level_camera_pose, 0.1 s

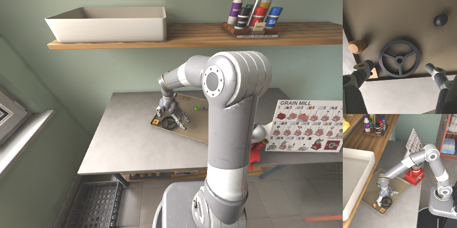R -14 617 528, 1 100 -1, 87 -2 -49, 119, tips 0 -72 176, 30 125 157, 0 70 178, -30 125 157. Base. Camera 1504, 0 73 68, 100 0 0
R497654382501600499587498451119t500500500i500500500m500500500r500500500 B500500500

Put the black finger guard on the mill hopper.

R497655382501600499587499451120r500501500
